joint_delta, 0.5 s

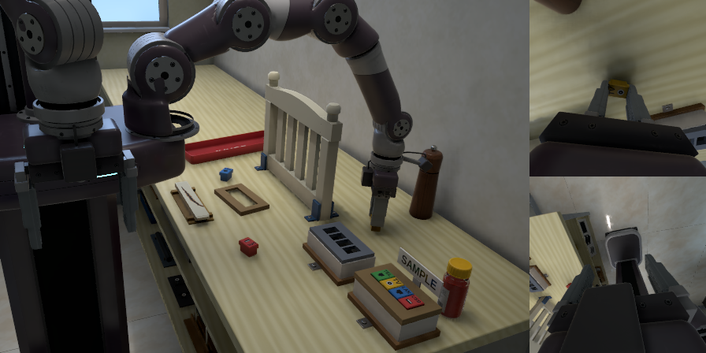R joints -36 13 16 106 0 44 36, 349 23 264, 0 0 -100, 0 -100 0, 94. L joints 83 60 14 74 1 32 155, 121 657 32, 0 -1 -100, 85 -53 1, 33. Torso joints 737. Base. Camera 886 -9 568, -81 40 -42, 42 90 5

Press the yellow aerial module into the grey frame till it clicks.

R501500500501500500499500 L489420511566499503467467 B500500500
